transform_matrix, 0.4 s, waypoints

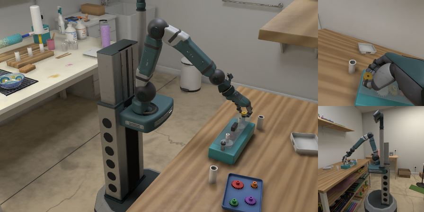R 549 131 113, 11 38 -92, 96 -28 0, 22, tips 16 27 125, 24 65 126, 6 65 126. Base. Camera 862 -1313 925, -42 77 -48, 88 48 0
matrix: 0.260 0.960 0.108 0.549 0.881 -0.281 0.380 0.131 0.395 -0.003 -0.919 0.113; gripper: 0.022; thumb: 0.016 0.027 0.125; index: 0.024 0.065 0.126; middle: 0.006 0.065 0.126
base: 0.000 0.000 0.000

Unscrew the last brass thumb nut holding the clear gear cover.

matrix: -0.067 0.998 -0.006 0.550 0.990 0.067 0.121 0.134 0.121 0.002 -0.993 0.113; gripper: 0.005; thumb: 0.016 0.045 0.120; index: 0.022 0.052 0.123; middle: 0.006 0.057 0.123
